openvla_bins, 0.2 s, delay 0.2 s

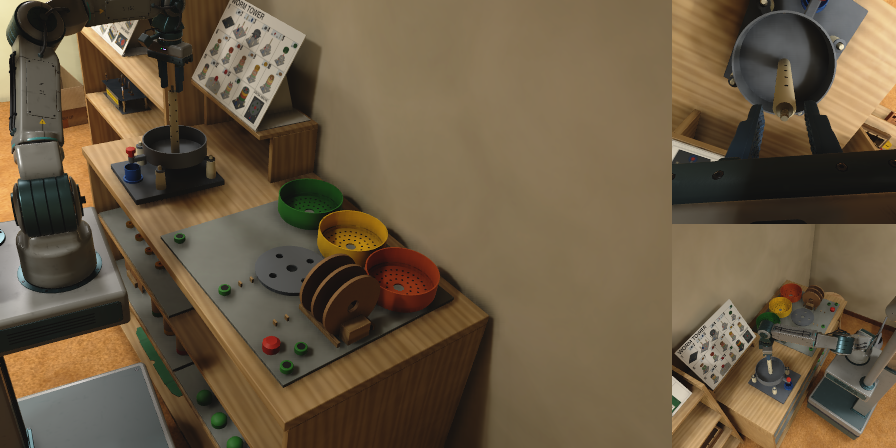R -448 -379 1612, -11 81 57, -91 -31 27, 38. Camera 942, 11 -82 -57

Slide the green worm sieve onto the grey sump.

155 147 121 131 107 113 80
